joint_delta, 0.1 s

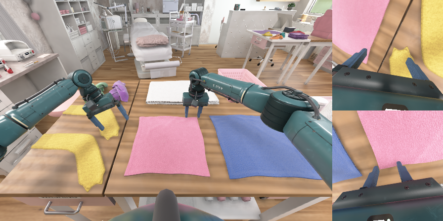R joints 82 14 -90 48 -95 84 -145, 610 -132 834, 0 -1 -100, 1 100 -1, 50. L joints 63 43 -56 79 89 -94 41, 520 227 871, -9 -36 -93, -20 92 -34, 110. Torso joints 342. Base. Head 0 40. Camera 114 0 1279, 77 0 -64, 0 -100 0

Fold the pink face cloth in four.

R499500500500500499500500 L567419426458462494514500 T501 B500500500
